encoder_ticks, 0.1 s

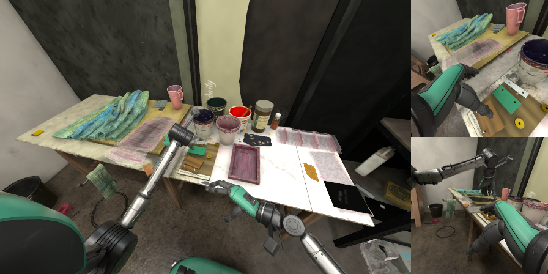R joints 4 32 -38 113 86 -34 -36, 328 61 93, -13 70 -70, 61 61 50, 96, tips 15 -12 123, 21 106 124, 4 106 125, -13 107 122, -28 104 102. L joints 18 12 -11 109 -21 -92 87, 540 277 128, 37 -11 -92, -29 -96 0, 96, tips 15 12 123, 21 -106 124, 4 -106 125, -13 -107 122, -28 -104 102. Torso joints 239. Base. Camera 139 25 595, 69 23 -69, 29 -96 -4
2095,2416,1619,3337,3029,1664,1637,96,15,-12,123,21,106,124,4,106,125,-13,107,122,-28,104,102,2251,2185,1928,3291,1805,1000,3033,96,15,12,123,21,-106,124,4,-106,125,-13,-107,122,-28,-104,102,239,0,0,2048

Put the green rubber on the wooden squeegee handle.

2096,2415,1620,3335,3032,1662,1636,96,15,-12,123,21,106,124,4,106,125,-13,107,122,-28,104,102,2252,2185,1927,3290,1803,999,3034,96,15,12,123,21,-106,124,4,-106,125,-13,-107,122,-28,-104,102,239,29,-47,2085
